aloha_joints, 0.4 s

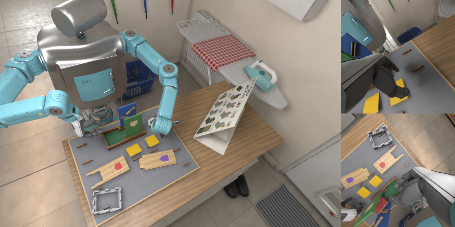R joints 98 41 -73 109 100 -87 153, 458 -74 1085, -4 82 -57, 13 -56 -82, 24, tips 15 27 125, 21 66 126, 4 66 125. L joints 95 19 -97 60 108 -107 -126, 506 192 929, 11 19 -98, 98 13 14, 38, tips 15 -11 124, 15 -83 125, 6 -44 75. Torso joints 294. Base. Camera 954 -114 1814, -47 39 -79, 51 85 12
[1.652, 0.334, -1.700, 1.046, 1.888, -1.867, -2.206, 0.39, 0.015, -0.011, 0.124, 0.015, -0.083, 0.125, 0.006, -0.044, 0.075, 1.703, 0.713, -1.272, 1.908, 1.737, -1.526, 2.672, 0.25, 0.015, 0.027, 0.125, 0.021, 0.066, 0.126, 0.004, 0.066, 0.125, 0.294, 0.000, 0.000, 0.000]

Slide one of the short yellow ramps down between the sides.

[1.670, 0.238, -1.727, 1.044, 1.814, -1.870, -2.186, 0.40, 0.015, -0.010, 0.124, 0.015, -0.083, 0.125, 0.006, -0.044, 0.074, 1.704, 0.711, -1.272, 1.907, 1.737, -1.527, 2.670, 0.25, 0.015, 0.028, 0.124, 0.021, 0.066, 0.126, 0.004, 0.067, 0.126, 0.294, 0.000, 0.000, 0.000]
